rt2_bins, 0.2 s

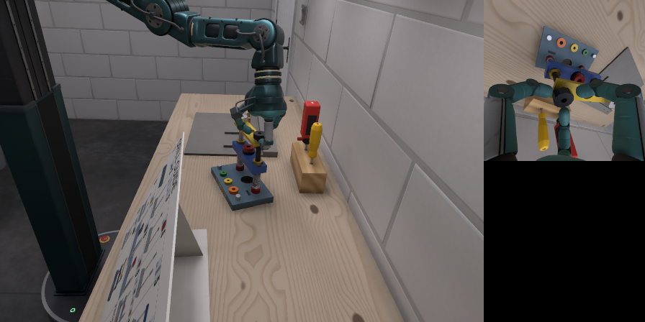R 590 -272 187, -5 30 -95, -16 94 30, 41, tips 0 -29 136, 25 14 136, -25 14 137. Base. Camera 500 -1008 547, 6 86 -51, 100 -4 4

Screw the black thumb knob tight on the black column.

0 127 128 128 128 127 218 186 128 128 128 128 128 128 128 128 128 128 128 128
